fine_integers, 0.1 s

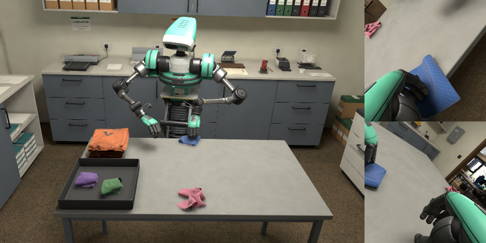R 563 -71 79, 15 24 -96, 48 83 29, 26, tips 15 26 125, 21 68 125, 4 68 125, -13 68 122, -28 70 110. L 402 139 21, -15 1 -99, -98 16 15, 39, tips 15 -20 124, 21 -75 125, 4 -74 125, -13 -74 122, -28 -76 109. Base. Camera 2235 295 1012, -89 -11 -44, -14 99 3
56322,-7107,7939,7892,29253,4254,2634,1501,2629,12467,2118,6770,12532,394,6758,12501,-1256,6788,12153,-2805,6992,10952,40207,13937,2121,19687,-23083,-1620,3940,1468,-2008,12422,2121,-7499,12537,399,-7398,12504,-1264,-7431,12189,-2759,-7621,10923,0,0,0

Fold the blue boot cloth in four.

56352,-7115,7915,7895,29255,4251,2658,1492,2608,12478,2121,6775,12531,389,6821,12506,-1261,6856,12159,-2794,7016,10950,39929,13979,1897,19977,-23447,-871,4750,1467,-1592,12423,2121,-8268,12537,400,-7801,12505,-1264,-7848,12189,-2760,-8041,10925,3,-2,0
